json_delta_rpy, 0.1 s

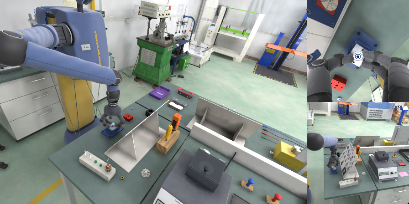R 638 -232 50, -1 0 -100, -85 -53 0, 21, tips 0 -22 158, 15 21 160, -15 21 160. Base. Camera 1223 -786 826, -40 72 -57, 80 57 15

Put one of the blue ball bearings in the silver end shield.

{"arm": {"position": {"x": 0.3, "y": -0.6, "z": 11.8}, "grip": 0.13}}
